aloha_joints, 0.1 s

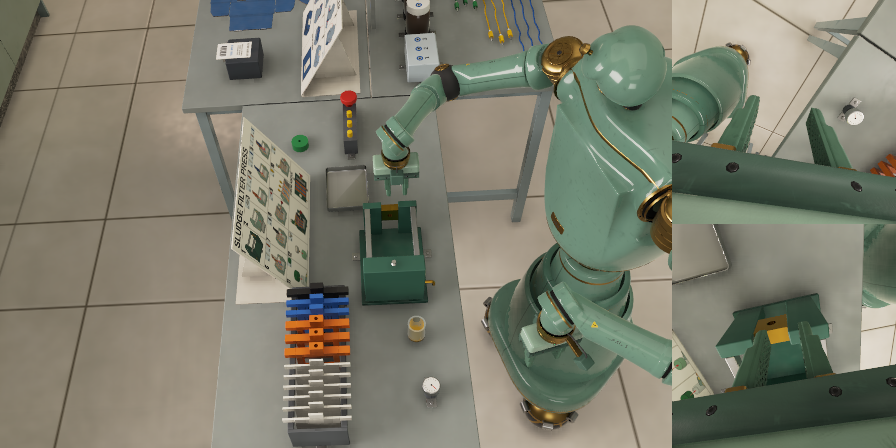R joints 63 37 -53 98 117 -137 25, 492 -221 170, -1 0 -100, -97 26 1, 30. L joints 95 77 -86 127 127 -112 -4, 368 339 241, 1 0 -100, 100 0 1, 50. Torso joints 341. Base. Camera 846 824 1584, -10 -57 -81, -96 27 -7
[1.659, 1.352, -1.507, 2.223, 2.216, -1.952, -0.067, 0.45, 1.092, 0.648, -0.929, 1.712, 2.038, -2.390, 0.439, 0.27, 0.341, 0.000, 0.000, 0.000]

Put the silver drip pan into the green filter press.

[1.660, 1.351, -1.507, 2.223, 2.217, -1.954, -0.065, 0.45, 0.957, 0.685, -0.798, 1.637, 1.888, -2.328, 0.204, 0.27, 0.341, 0.000, 0.000, 0.000]
